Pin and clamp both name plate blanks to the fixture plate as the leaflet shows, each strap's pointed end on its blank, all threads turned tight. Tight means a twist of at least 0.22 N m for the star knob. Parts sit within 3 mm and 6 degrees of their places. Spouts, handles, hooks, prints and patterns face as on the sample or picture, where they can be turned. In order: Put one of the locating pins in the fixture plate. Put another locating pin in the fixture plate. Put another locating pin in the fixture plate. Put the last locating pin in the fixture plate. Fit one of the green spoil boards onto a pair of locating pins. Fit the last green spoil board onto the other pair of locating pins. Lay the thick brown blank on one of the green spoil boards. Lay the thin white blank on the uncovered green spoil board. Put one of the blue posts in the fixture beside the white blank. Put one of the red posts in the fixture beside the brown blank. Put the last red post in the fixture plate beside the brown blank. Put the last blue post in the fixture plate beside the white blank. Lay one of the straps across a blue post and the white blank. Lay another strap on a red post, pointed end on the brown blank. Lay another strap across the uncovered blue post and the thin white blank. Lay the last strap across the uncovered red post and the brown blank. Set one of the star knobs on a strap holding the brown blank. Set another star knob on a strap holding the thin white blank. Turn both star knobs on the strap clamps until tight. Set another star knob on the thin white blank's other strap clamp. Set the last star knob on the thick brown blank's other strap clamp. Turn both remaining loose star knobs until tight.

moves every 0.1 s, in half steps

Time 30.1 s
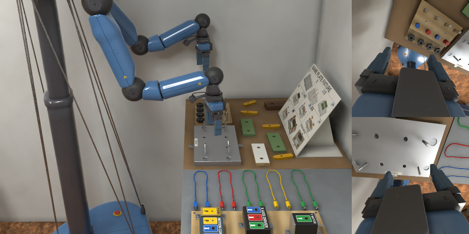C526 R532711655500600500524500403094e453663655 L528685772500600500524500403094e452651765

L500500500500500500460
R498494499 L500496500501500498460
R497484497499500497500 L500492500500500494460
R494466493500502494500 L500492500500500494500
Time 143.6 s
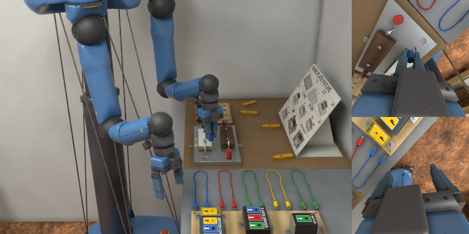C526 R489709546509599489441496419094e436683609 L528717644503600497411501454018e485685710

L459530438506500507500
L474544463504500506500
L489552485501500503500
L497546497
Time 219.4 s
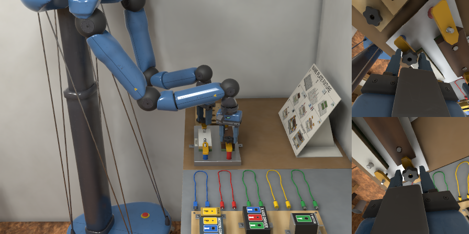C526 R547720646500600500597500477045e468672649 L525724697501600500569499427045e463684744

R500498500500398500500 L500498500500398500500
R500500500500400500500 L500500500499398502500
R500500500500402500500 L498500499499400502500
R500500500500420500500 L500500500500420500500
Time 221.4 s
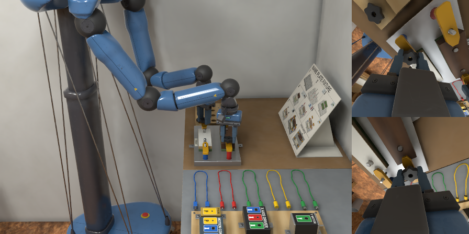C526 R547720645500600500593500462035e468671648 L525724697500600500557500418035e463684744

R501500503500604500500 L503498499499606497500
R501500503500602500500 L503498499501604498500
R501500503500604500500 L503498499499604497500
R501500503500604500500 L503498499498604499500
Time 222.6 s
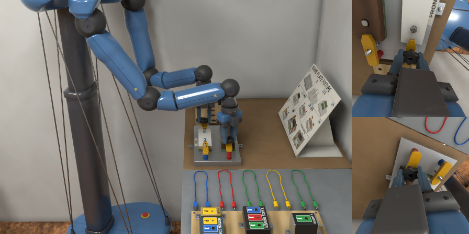C526 R547721645500600500408500460035e468671648 L525724697500600500402500519035e463684744

R499498502500602500500 L503498499500604500500
R499498502500602500500 L503498499501604498500
R499498502500604500500 L503498499501604498500
R499498502500604500500 L503498499501604498500
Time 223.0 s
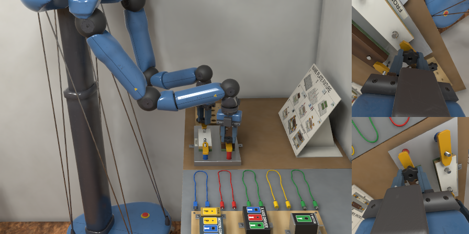C526 R547721645500600500407500537035e468671648 L525724697500600500444500583035e463684744

R499498502500604500500 L503498499501604498500
R499498502500604500500 L503496499501604498500
R499498502500600500500 L502496501501602498500
R499498502500582500500 L502496501499582497500
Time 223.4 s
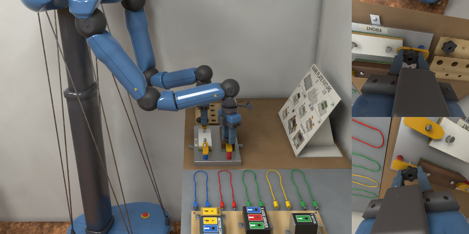C526 R547721645500600500457500590035e468671648 L525724697500600500517500599035e463684744

R499498502500558500510 L502496501499558497510
hold
R499498502500492500500 L503496499500492500500
R499498502500450500500 L500498500500450500500
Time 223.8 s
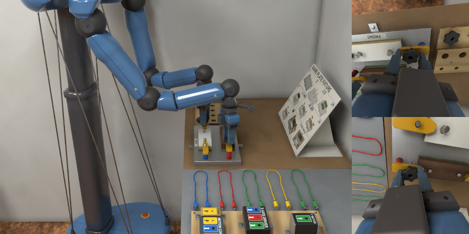C526 R547721646500600500466500594043e468671648 L526723697500600500525500597045e463684743

R499498502500416500500 L497500501498416499500
R500498500500400500500 L497500501498400499500
R500498500500398500500 L500500500500398500500
R500500500500400500500 L500500500500398500500
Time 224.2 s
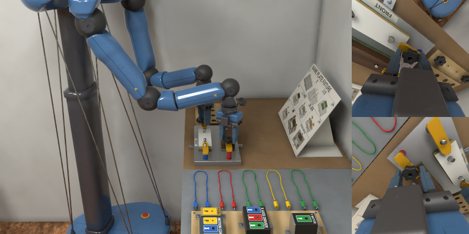C526 R547720646500600500411500546045e468671648 L525724697500600499453501588045e463684744

R500500500500400500500 L500500500500398500500
R498500499500398500500 L500500500500398500500
R498500499500398500500 L500500500500398500500
R500500500499400502500 L500498500499398502500
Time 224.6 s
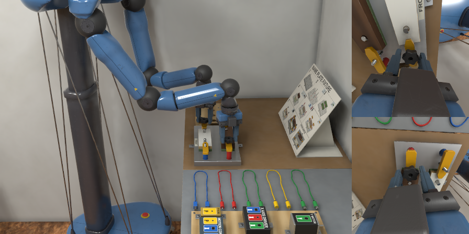C526 R547721646500600500404500472045e468671648 L525724697501600500405501531045e463684744

R500498500500400500500 L500498500499398502500
R500498500500398500500 L500500500500398500500
R498500499500398500500 L498500499500396500500
R500500500500398500500 L498500499500398500500
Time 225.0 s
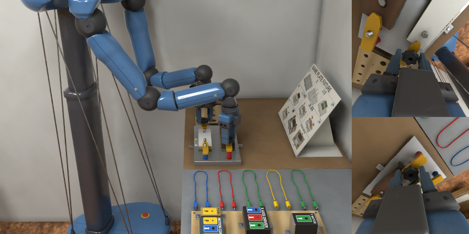C526 R547720646500600500451500413045e468671649 L525724697501600500411500455045e463684744

R500500500500398500500 L500498500500398500500
R500498500500400500500 L500498500498398499500
R500498500500400500500 L500500500498398499500
R500500500500398500500 L499500502499398502500
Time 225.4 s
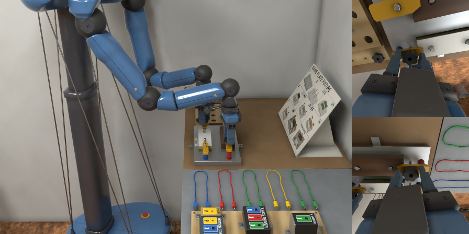C526 R547720646500600500525500403045e468671648 L525724697501600500468500405045e463684744

R500500500500398500500 L499500502499398502500
R500500500500400500500 L500500500500398500500
R500498500500400500500 L500500500500396500500
R500498500500398500500 L500498500498396499500
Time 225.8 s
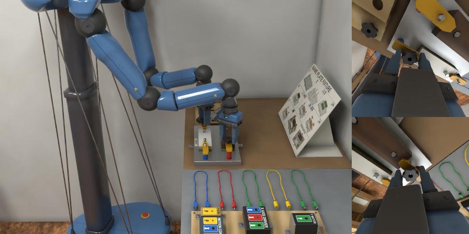C526 R547720646500600500585500447045e468671648 L525724697501600500544500410045e463684744

R500500500500398500500 L500498500498398499500
R499500502500398500500 L498500499500398500500
R499500502500398500500 L498500499499398502500
R498500499500398500500 L500500500499398502500
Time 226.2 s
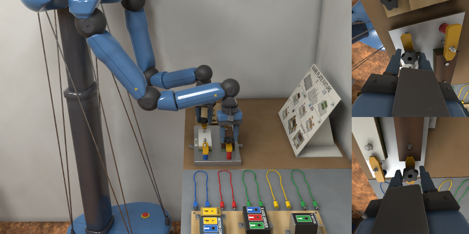C526 R547721646500600500598500522045e468671648 L525724697500600500594500466045e463684744

R498500499501402498500 L500498500500402500500
R500498500501422498500 L500498500500420500500
R500498500500444500480 L499500502500444500480
R500498500500468500500 L499500502500468500500
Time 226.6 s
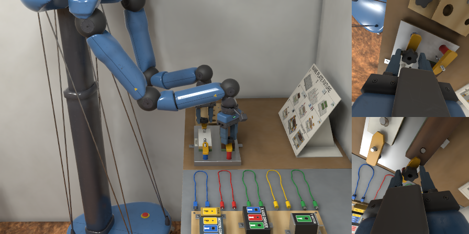C526 R547720646500600501573500568045e468671648 L525724697500600500598500518045e463684743

R500500500500486500500 L500500500500486500500
L500500500500494500500
hold
hold
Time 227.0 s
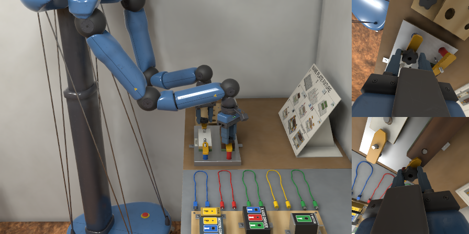C526 R547720645500600501571500571035e468671648 L525724697500600500597500523045e463684743

hold
L500498500
hold
hold
hold
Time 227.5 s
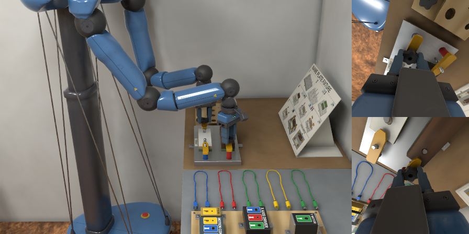C526 R547720645500600501571500571035e468671648 L525724697500600500597500522035e463684743

R502500501500544500500 L502498501501544498500
R502500501500586500500 L502498501501588498500
R502500501500602500500 L502498501501602498500
R502500501500604500500 L502498501501604498500
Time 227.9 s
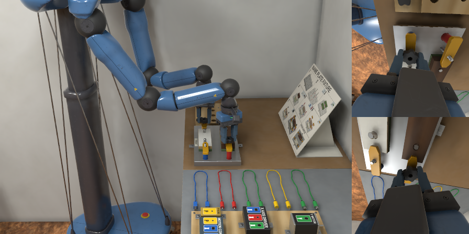C526 R547720645500600501596500528035e468671648 L525724697500600500596500472035e463684744

R500500500500604500500 L502498501501604498500
R500500500500604500500 L502498501501604498500
R500500500500604500500 L502498501499604497500
R500500500500602500500 L502498501499604497500
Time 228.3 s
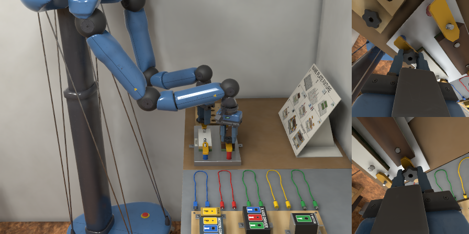C526 R547720645501600500587500451035e468672648 L525724697500600500547500412035e463684744

R500500500500602500500 L503498499499604497500
R499500502500604500500 L503498499499604497500
R499500502499604502500 L503498499499604497500
R499500502499602502500 L503498499499604497500
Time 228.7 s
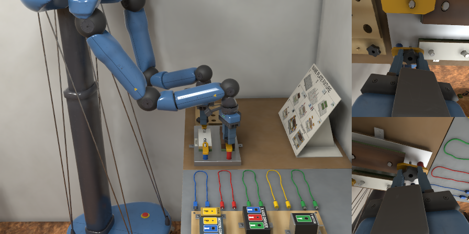C526 R547720645500600500528500404035e468671648 L525724697500600500471500404035e463684744

R499500502500602500500 L503498499499604497500
R499498502500602500500 L503498499498604499500
R499498502500602500500 L503498499498604499500
R499498502500602500500 L503498499498602499500
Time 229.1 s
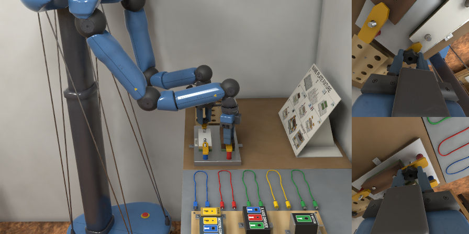C526 R547721645500600499453500412035e468671648 L525724697500600500412500453035e463684744

R499498502500604500500 L503498499498602499500
R499498502500604500500 L503498499498604499500
R499498502500602500500 L503498499500604500500
R499498502500602500500 L503498499500604500500
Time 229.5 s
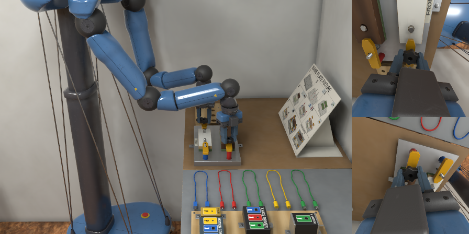C526 R547721645500600499404500470035e468671648 L525724697500600500404500529035e463684744

R499498502500604500500 L501498498500604500500
R500498504500604500500 L501498498500604500500
R501498503500602500500 L501498498500604500500
R501498503500602500500 L501498498500604500500
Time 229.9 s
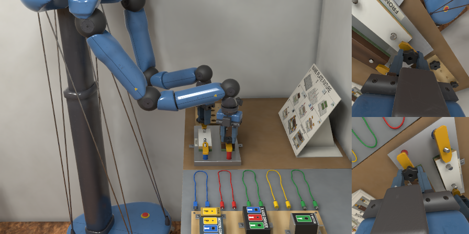C526 R547721645499600500411500546035e468671648 L525724697500600500453500588035e463684744

R501498503500602500500 L501498498500604500500
R501498503500598500500 L501496498500600500500
R501498503500582500500 L500496500500582500500
R501498503500558500510 L500496500500558500510
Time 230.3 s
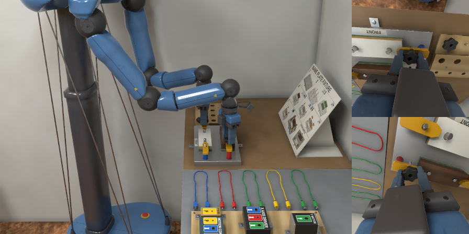C526 R547721645499600500463500593035e468671648 L525724697500600500522500598035e463684744

hold
R501498503500492500500 L500496500500494500500
R501498503500450500500 L500496500500452500500
R500500500500416500500 L500498500500416500500
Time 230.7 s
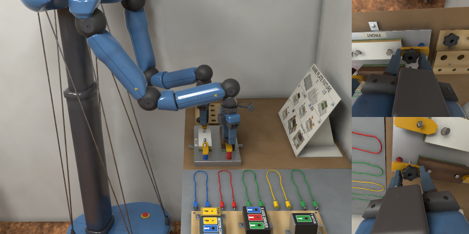C526 R547720646500600500459500591045e468671648 L525723697500600500518500598045e463684744

R498500499500400500500 L500500500500400500500
R498500499500396500500 L500500500500400500500
R500500500500396500500 L500500500500400500500
R500498500500398500500 L497500501500398500500
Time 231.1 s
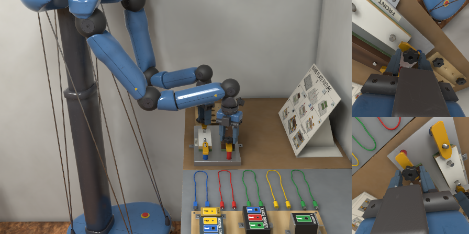C526 R547721646500600500407500537045e468671649 L525723697500600500446501584045e463684744

R500498500500398500500 L497500501500398500500
R500500500500398500500 L500500500500400500500
R500500500500398500500 L500500500498400499500
R498500499500398500500 L500500500498398499500
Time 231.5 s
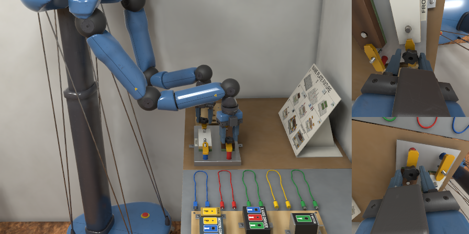C526 R547721646500600500408500461045e468671649 L525724697501600499403501523045e463684744

R498498499500396500500 L500500500499398502500
R500498500500398500500 L500498500499400502500
R502498501500398500500 L500498500500400500500
R500500500500398500500 L500500500500400500500
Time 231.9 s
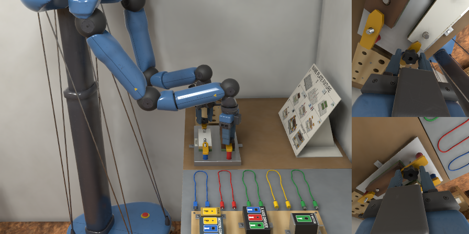C526 R547720646500600500461500408045e468671649 L525723697501600500414501449045e463684744

R500500500500396500500 L500500500500398500500
R500500500500396500500 L500500500498398499500
R500498500500398500500 L500500500498400499500
R500498500500398500500 L500500500499400502500
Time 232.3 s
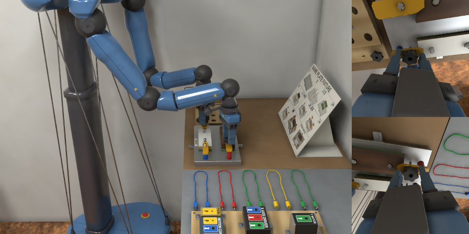C526 R547720645500600500538500407045e468671648 L525724697501600500473500404045e463684744

R499500502500398500500 L500498500499400502500
R500500500500398500500 L500498500500398500500
R500500500500398500500 L497500501500398500500
R500498500500398500500 L497500501498400499500
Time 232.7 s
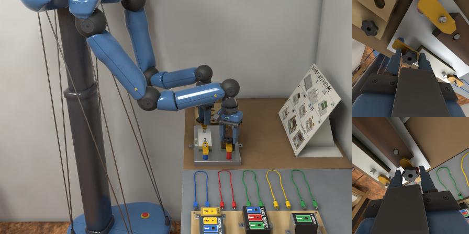C526 R547721646500600500592500460045e468671648 L525724697501600500548500412045e463684743

R497498501498396499500 L500500500498400499500
R497500501498396499500 L500498500500398500500
R500500500500398500500 L500498500499398502500
R500498500500402500500 L500500500500404500500
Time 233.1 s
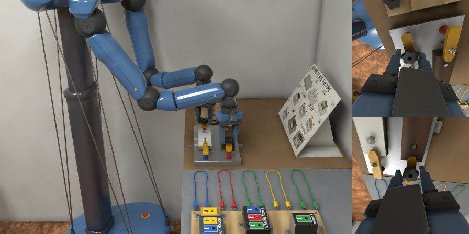C526 R547720646500600500593500536045e468671648 L525723697500600500595500470045e463684744

R500500500500420500500 L500500500500422500500
R500500500500444500480 L500500500498444499480
R500498500500468500500 L500498500498468499500
R500498500500486500500 L498500499500486500500
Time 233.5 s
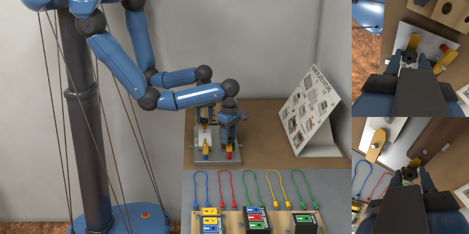C526 R547720646500600500568500573044e468671648 L525724697501600500599499514045e463684744

R500500500
L500500500
L502498501500500500500
hold
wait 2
